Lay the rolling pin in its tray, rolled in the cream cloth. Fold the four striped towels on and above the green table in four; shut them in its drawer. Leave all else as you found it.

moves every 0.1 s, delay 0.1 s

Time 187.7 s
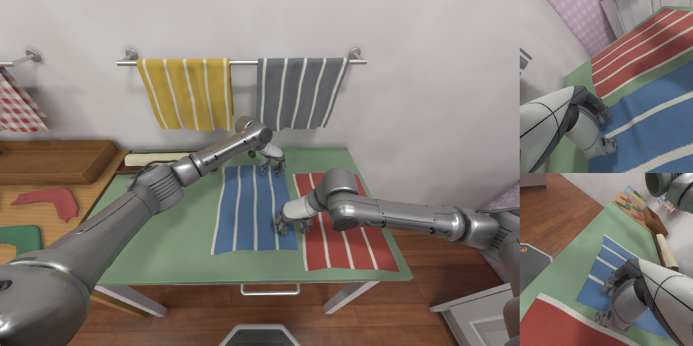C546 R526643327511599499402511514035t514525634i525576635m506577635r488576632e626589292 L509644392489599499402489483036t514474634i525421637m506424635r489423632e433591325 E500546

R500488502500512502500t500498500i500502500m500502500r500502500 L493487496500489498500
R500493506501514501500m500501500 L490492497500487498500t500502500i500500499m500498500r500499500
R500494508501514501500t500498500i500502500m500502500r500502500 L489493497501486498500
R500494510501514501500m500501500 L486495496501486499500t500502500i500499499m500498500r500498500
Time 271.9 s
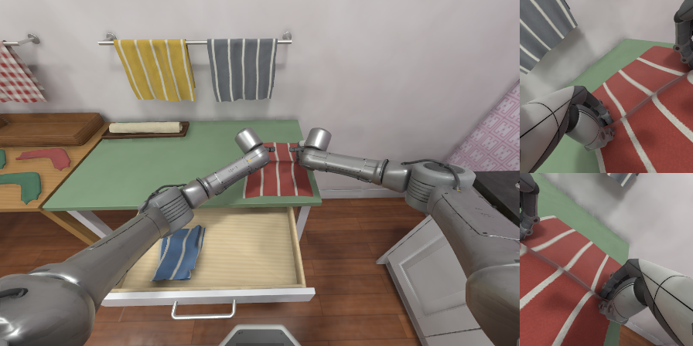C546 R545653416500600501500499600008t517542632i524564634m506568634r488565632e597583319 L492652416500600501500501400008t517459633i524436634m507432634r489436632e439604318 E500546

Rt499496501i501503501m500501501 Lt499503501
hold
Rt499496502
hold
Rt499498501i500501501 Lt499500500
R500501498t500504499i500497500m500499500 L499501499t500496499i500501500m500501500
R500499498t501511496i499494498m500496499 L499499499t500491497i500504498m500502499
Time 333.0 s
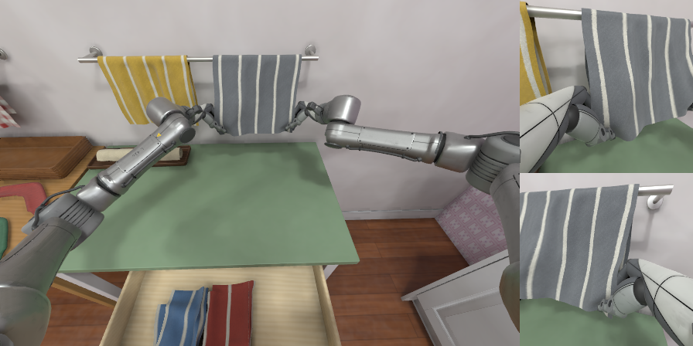C546 R525602413442580517500480598000t517542635i525556636m507552636r488551632e615561314 L464603411558580517500520402000t517460635i526448635m507447637r488449631e390597306 E500546

Rt503525490 Lt503475490
Rt503525490 Lt503475490
Rt503525490 Lt503475490
Rt503525490 Lt503475491
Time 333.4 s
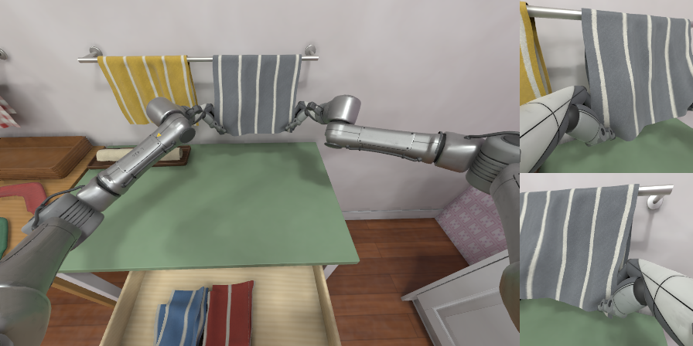C546 R525602413442580517500480598000t517542635i525556636m507552636r488551632e615561314 L464603411558580517500520402000t517460635i526448635m507447637r488449631e390597306 E500546

Rt503525490 Lt503475491
Rt503525490 Lt503475491
Rt503525490 Lt503475490
Rt503525490 Lt503475490
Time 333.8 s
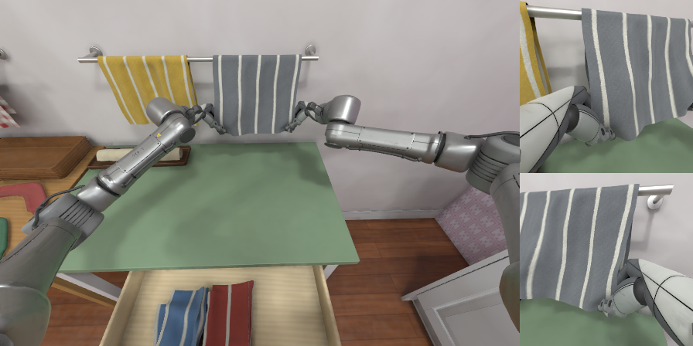C546 R525602413442580517500480598000t517542635i525556636m507552636r488551632e615561314 L464603411558580517500520402000t517460635i526448635m507447637r488449631e390597306 E500546

Rt503525490 Lt503475490
Rt503525490 Lt503475491
Rt503525490 Lt503475491
Rt503525490 Lt503475491
Rt503525490 Lt503475490
R500497495t503525490 L500497496t503475490
R500494490t503525490 L500494492t503475490
R501490484t503525490 L499488485t503475491
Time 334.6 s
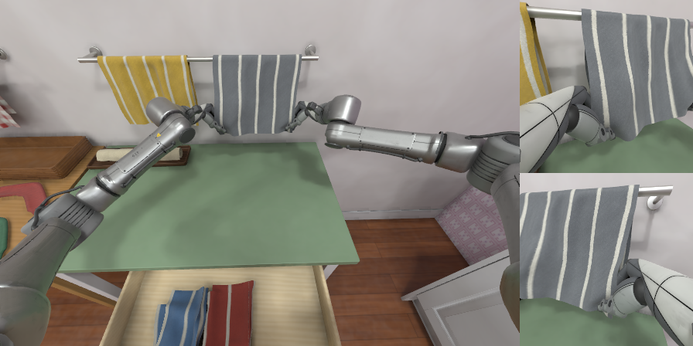C546 R525601411442580517500480598000t517542635i525556636m507552636r488551632e616561313 L464602410558580517500520402000t517460635i526448635m507447637r488449631e389597305 E500546

R501486477499500500500t503525490 L499483479499500500500t503475491
R501481472t503525490 L499479474t503475491
R501477469498500499500t503525490e514479490 L500476472498500500500t503475490
R501474469498499499500t503525490 L499473471t503475490
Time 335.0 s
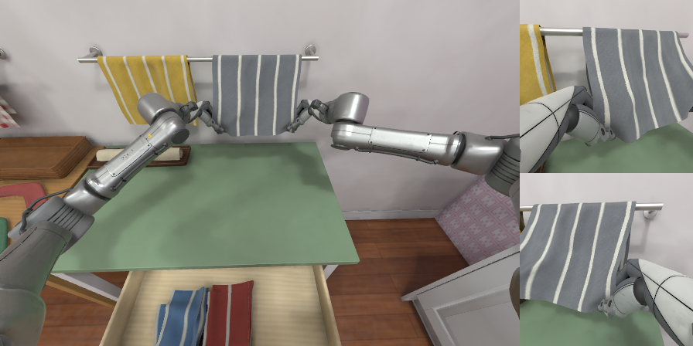C546 R526594401443580516501481598000t517542635i525556636m507552636r488551632e622557309 L463595401558580516500519402000t517460635i526448635m507447637r488449631e384596302 E500546

R500472471498499500500t503525490 L499471473498501500500t503475490e486484499
R500472473498499500500t503525490 L499470475497501501500t503475491
R499470476498499500500t503525490 L500469477t503475491
R500469479497500500500t503525490 L501467479498500500500t503475491
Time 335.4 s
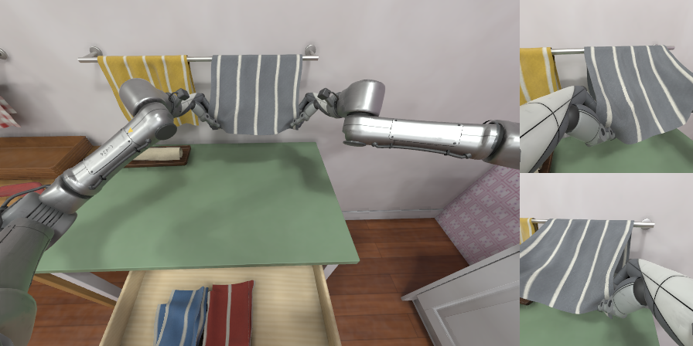C546 R526583391443581514500483599000t517542635i525556636m507552636r488551632e627548305 L463583391557581514500517401000t517460635i526448635m507447637r488449631e379589302 E500546

R500467480497500499500t503525490 L500466481497500500500t503475490
R500465481497500499500t503525490 L500465482496501500500t503475490
R500463482497499500500t503525490e502469493 L500463483497501500500t503475490
R500462484496500500500t503525490e500469494 L500462484497500500500t503475491
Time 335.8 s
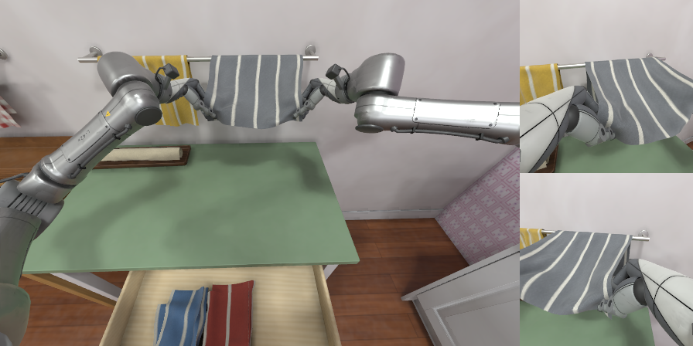C546 R526569383443581511500487599000t517542635i525556636m507552636r488551632e629536301 L463569383557581510500513401000t517459635i526448635m507447637r488449631e376581304 E500546

R499461485496500500500t503525490e499470494 L500461485497500500500t503475491
R500461488497500500500t503525490e497472495 L500461487496500500500t503475491
R499461491497499500500t503525490 L500461490496501500500t503475490
R500460493497499499500t503525490 L500460493496501500500t503475490
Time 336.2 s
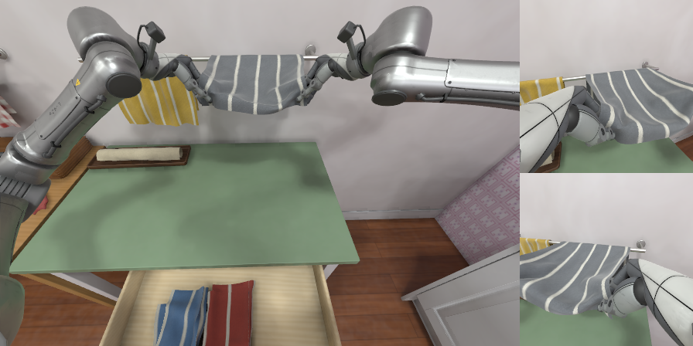C546 R526554378443582507500492600000t517542635i525556636m507552636r488551632e628525298 L463553378557582506500508400000t517459635i526448635m507447637r488449631e376569308 E500546

R500460494496500500500t503525490 L500461495496500500500t503475490
R500462496496500500500t503525490 L500463496496500500500t503475490
R500466497496500500500t503525490 L500466496497500500500t503475491
R499473498497500499500t503525490 L500472497498500500500t503475491
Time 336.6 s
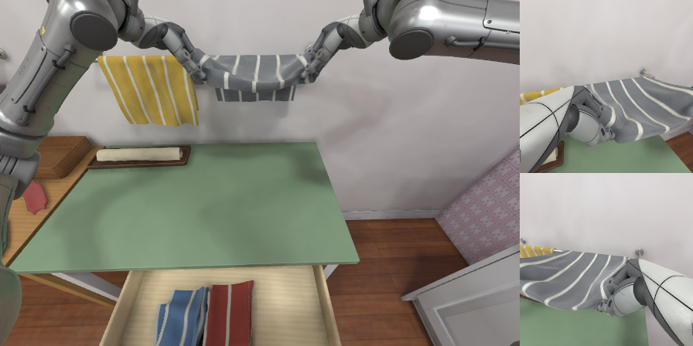C546 R526539377443582502500498600000t517542635i525556636m506552636r488551632e626516297 L463539377557582502500502400000t517459635i526448635m507447637r488449631e378558313 E500546

R499479498498500500500t503525490 L500479498498500500500t503475491
R499488498499500500500t503525490 L500487499t503475490
R500494499t503525490 Lt503475490
Rt503525490 Lt503475490
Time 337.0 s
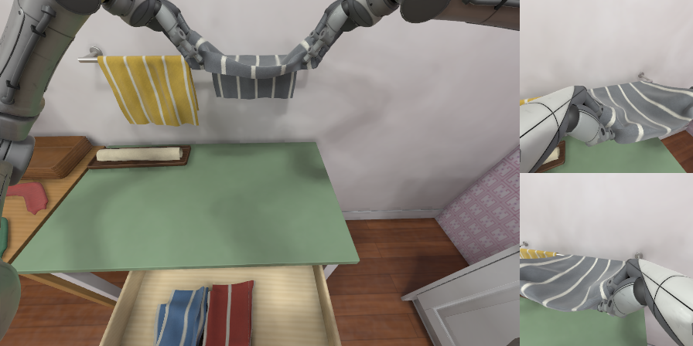C546 R525533377443582500500500600000t517542635i525556636m506552636r488551632e625514298 L463533377557582500500500400000t517459635i526448635m507447637r488449631e380553314 E500546

Rt503525490 Lt503475491
Rt503525490 Lt503475491
Rt503525490 Lt503475491
Rt503525490 Lt503475490
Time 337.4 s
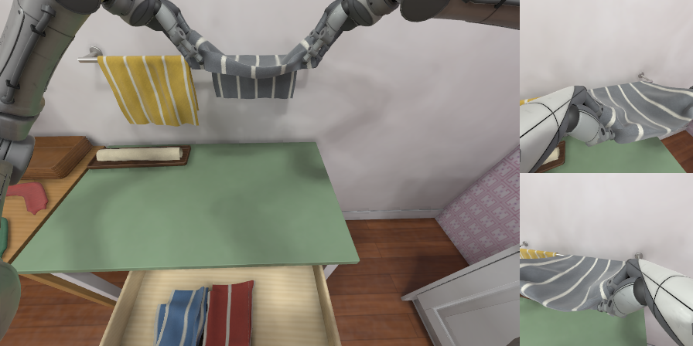C546 R525533377443582500500500600000t517542635i525556636m506552636r488551632e625514298 L463533377557582500500500400000t517459635i526448635m507447637r488449631e379553314 E500546

Rt503525490 Lt503475490
Rt503525490 Lt503475490 B497500500
Rt503525490 Lt503475491 B488500500
Rt503525490 Lt503475491 B475501500
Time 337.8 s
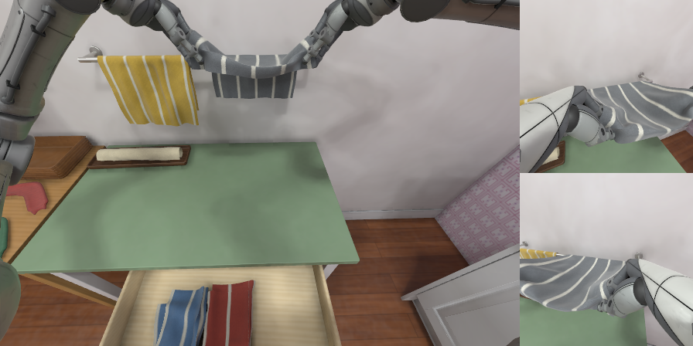C546 R525534376443582500500500600000t517542635i525556636m506552636r488551632e625514296 L463534376557582500500500400000t517459635i526448635m507447637r488449631e379553313 E500546

Rt503525490 Lt503475491 B461501501
Rt503525490 Lt503475490 B449501501
Rt503525490 Lt503475490 B440501501
Rt503525490 Lt503475490 B435501501
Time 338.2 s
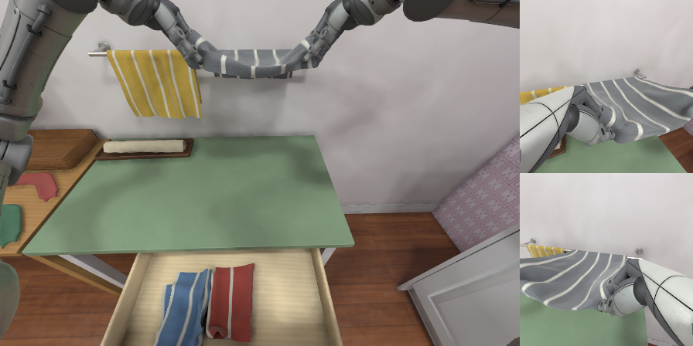C546 R525533376443582500500500600000t517542635i525556636m506552636r488551632e625513297 L463533376557582500500501400000t517459635i526448635m507447637r488449631e379553313 E500546

Rt503525490 Lt503475490 B435501501
Rt503525490 Lt503475491 B439501501
Rt503525490 Lt503475491 B445501501
Rt503525490 Lt503475491 B455501501
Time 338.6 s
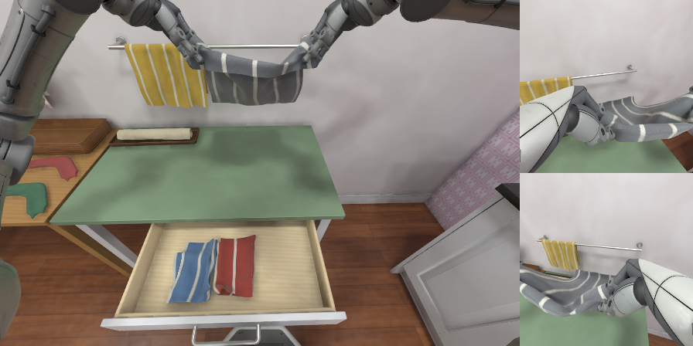C546 R525533377443582500500500600000t517542635i525556636m506552636r488551632e624514299 L463533377557582500500501400000t517459635i526448635m507447637r488449631e380554315 E500546

Rt503525490 Lt503475490 B467501501
Rt503525490 Lt503475490 B482501500
Rt503525490 Lt503475490
Rt503525490 Lt503475490
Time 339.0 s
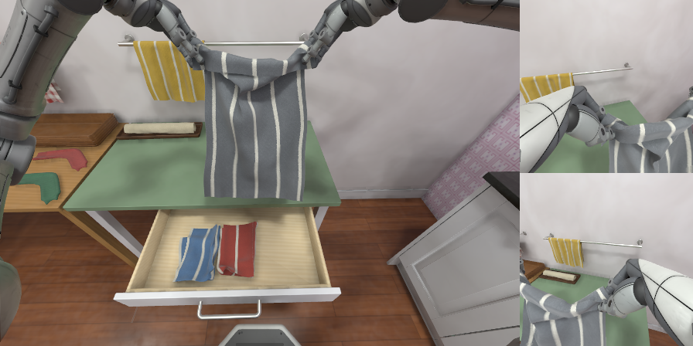C545 R525533378443582501500499600000t517542635i525556636m506552636r488551632e624514300 L463533378557582501500501400000t517459635i526448635m507447637r488449631e380554316 E500546

Rt503525490 Lt503475491
Rt503525490 Lt503475491
Rt503525490 Lt503475491
Rt503525490 Lt503475490
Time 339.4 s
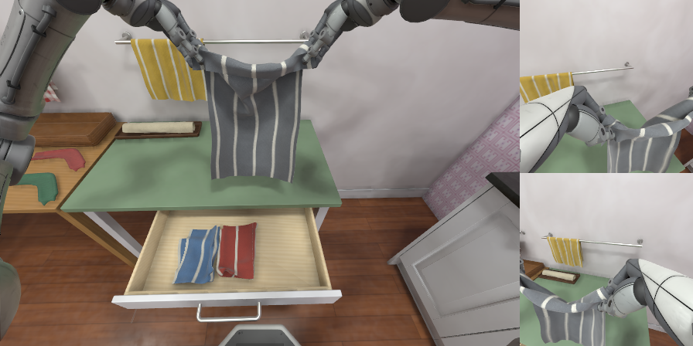C546 R525533376443582500500500600000t517542635i525556636m506552636r488551632e625514297 L463533376557582500500501400000t517459635i526448635m507447637r488449631e379553314 E500546

Rt503525490 Lt503475490
Rt503525490 Lt503475490
Rt503525490 Lt503475490
Rt503525490 Lt503475491
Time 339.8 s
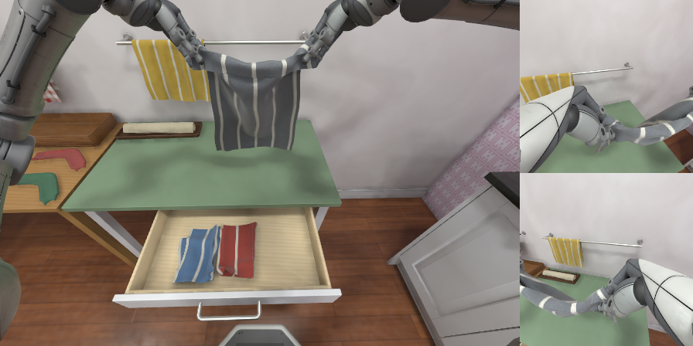C546 R525533377443582500500500600000t517542635i525556636m506552636r488551632e625514298 L463533377557582500500500400000t517459635i526448635m507447637r488449631e380553314 E500546

Rt503525490 Lt503475491
Rt503525490 Lt503475491
Rt503525490 Lt503475490
Rt503525490 Lt503475490
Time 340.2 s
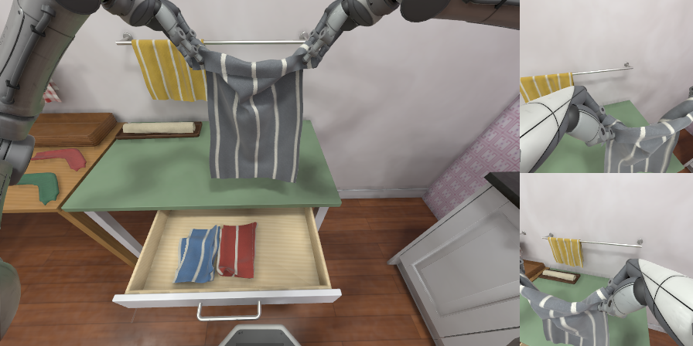C546 R525533377443582500500500600000t517542635i525556636m506552636r488551632e625514298 L463533377557582500500501400000t517459635i526448635m507447637r488449631e379553314 E500546

Rt503525490 Lt503475490
Rt503525490 Lt503475490
Rt503525490 Lt503475491
Rt503525490 Lt503475491
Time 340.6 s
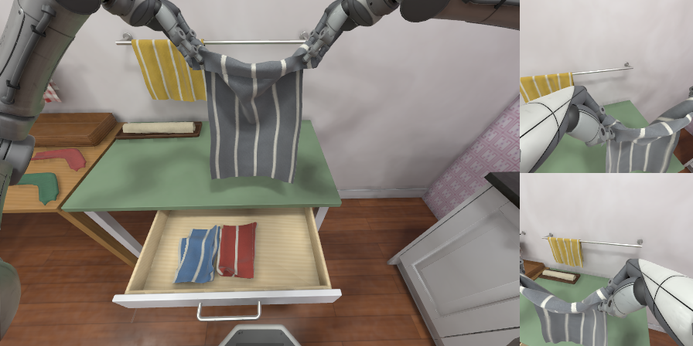C546 R525533377443582500500500600000t517542635i525556636m506552636r488551632e625514298 L463533377557582500500500400000t517459635i526448635m507447637r488449631e379553314 E500546

Rt503525490 Lt503475491
Rt503525490 Lt503475490
Rt503525490 Lt503475490
Rt503525490 Lt503475490
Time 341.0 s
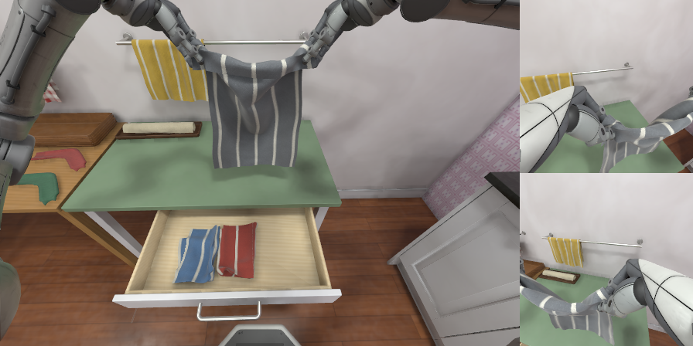C546 R525533377443582500500500600000t517542635i525556636m506552636r488551632e625514298 L463533377557582500500500400000t517459635i526448635m507447637r488449631e379553314 E500546

Rt503525490 Lt503475490
Rt503525490 Lt503475491
Rt503525490 Lt503475491
Rt503525490 Lt503475491
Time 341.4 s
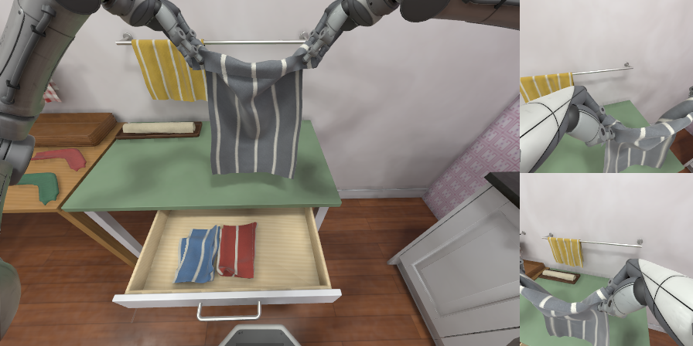C546 R525533377443582500500500600000t517542635i525556636m506552636r488551632e625514298 L463533377557582500500500400000t517459635i526448635m507447637r488449631e379553314 E500546

Rt503525490 Lt503475490
Rt503525490 Lt503475490
Rt503525490 Lt503475490
Rt503525490 Lt503475490
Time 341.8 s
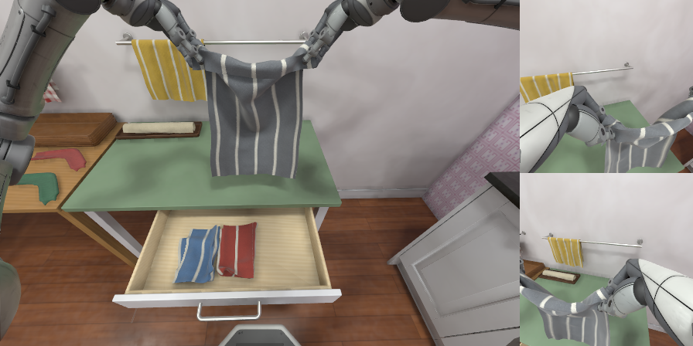C546 R525533377443582500500500600000t517542635i525556636m506552636r488551632e625514298 L463533377557582500500500400000t517459635i526448635m507447637r488449631e379553314 E500546

Rt503525490 Lt503475491
Rt503525490 Lt503475491
Rt503525490 Lt503475491
Rt503525490 Lt503475490
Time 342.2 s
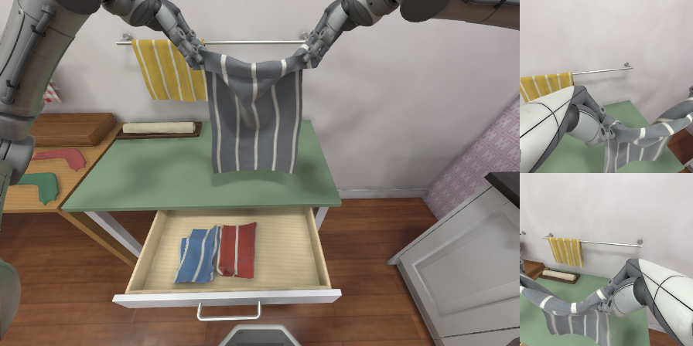C546 R525533377443582500500500600000t517542635i525556636m506552636r488551632e625514298 L463533377557582500500500400000t517459635i526448635m507447637r488449631e379553314 E500546

Rt503525490 Lt503475490
Rt503525490 Lt503475490
Rt503525490 Lt503475490
Rt503525490 Lt503475491
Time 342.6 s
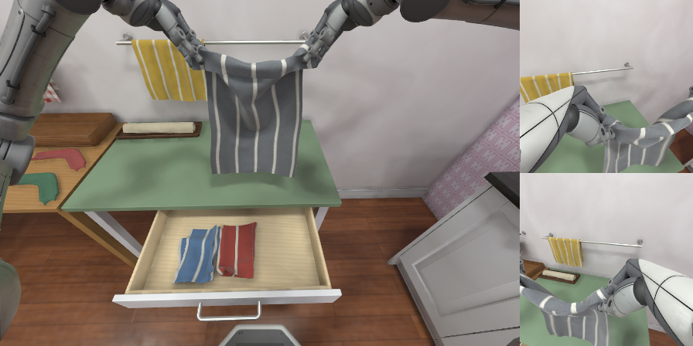C546 R525533377443582500500500600000t517542635i525556636m507552636r488551632e625514298 L463533377557582500500500400000t517459635i526448635m507447637r488449631e379553314 E500546

Rt503525490 Lt503475491
Rt503525490 Lt503475491
Rt503525490 Lt503475490
Rt503525490 Lt503475490
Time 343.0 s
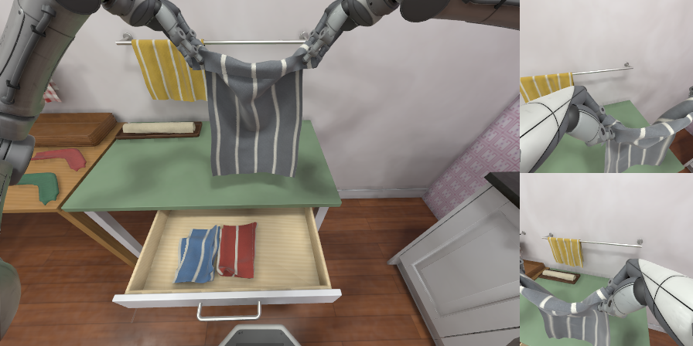C546 R525533377443582500500500600000t517542635i525556636m507552636r488551632e625514298 L463533377557582500500500400000t517459635i526448635m507447637r488449631e379553314 E500546

Rt503525490 Lt503475490
Rt503525490 Lt503475490
Rt503525490 Lt503475491
Rt503525490 Lt503475491
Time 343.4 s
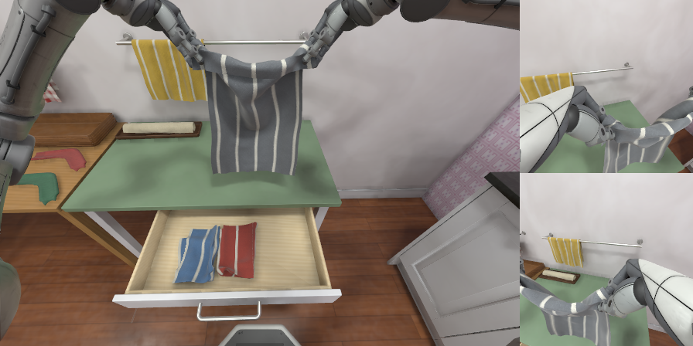C546 R525533377443582500500500600000t517542635i525556636m506552636r488551632e625514298 L463533377557582500500500400000t517459635i526448635m507447637r488449631e379553314 E500546

Rt503525490 Lt503475491
Rt503525490 Lt503475490
Rt503525490 Lt503475490
Rt503525490 Lt503475490
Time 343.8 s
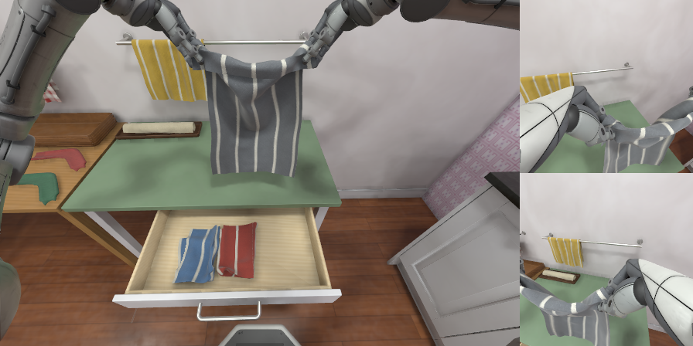C546 R525533377443582500500500600000t517542635i525556636m506552636r488551632e625514298 L463533377557582500500500400000t517459635i526448635m507447637r488449631e379553314 E500546

Rt503525490 Lt503475490
Rt503525490 Lt503475491
Rt503525490 Lt503475491
Rt503525490 Lt503475491
